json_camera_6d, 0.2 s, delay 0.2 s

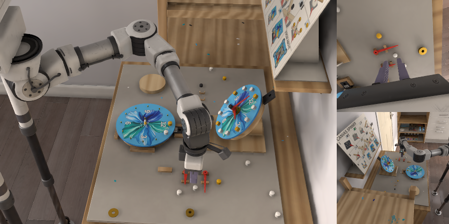R 76 186 1272, 2 72 70, -15 69 -71, 24. Base. Camera 1089, -1 -72 -70
{"arm": {"position": [0.076, 0.186, 1.272], "rotation": [0.989, 0.091, -0.116, -0.146, 0.693, -0.706], "gripper": 0.024}, "base": [0.000, 0.000, 0.000]}

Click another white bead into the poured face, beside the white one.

{"arm": {"position": [0.081, 0.202, 1.274], "rotation": [0.997, 0.038, -0.067, -0.075, 0.693, -0.717], "gripper": 0.024}, "base": [0.000, 0.000, 0.000]}
